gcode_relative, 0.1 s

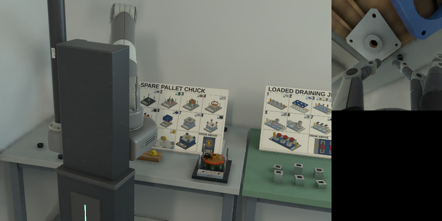R 621 355 836, 10 -4 -99, 48 88 2, 28, tips 0 -27 176, 30 122 159, 0 25 178, -30 122 159. Base. Camera -1125 -732 1575, 85 41 -34, 44 -90 3

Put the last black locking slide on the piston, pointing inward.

G91 G1 X12.5 Y10.6 Z-10.3 A0.9 B1.6 C0.7 S29.8
M100 (ring) 0.0 0.5 -1.2
